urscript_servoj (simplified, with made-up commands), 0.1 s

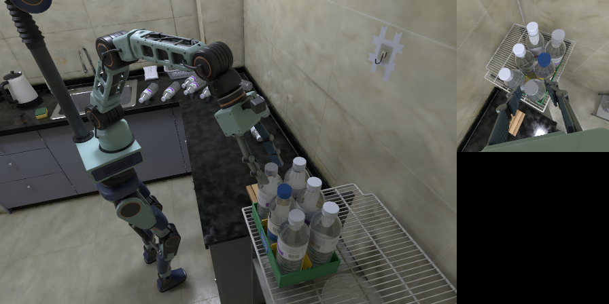R joints 69 34 -2 56 3 59 -1, 273 -680 483, 18 -47 -86, -94 -33 -2, 60. Torso joints 436. Base. Camera -54 -1030 941, 40 65 -65, 82 -57 -6
servoj([1.2100, 0.5946, -0.0426, 0.9766, 0.0470, 1.0380, -0.0152])
rq_move(144)
set_torso([0.436])
set_base([0.000, 0.000, 0.0000])

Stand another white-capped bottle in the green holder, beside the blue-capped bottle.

servoj([1.2083, 0.5829, -0.0435, 0.9804, 0.0465, 1.0462, -0.0140])
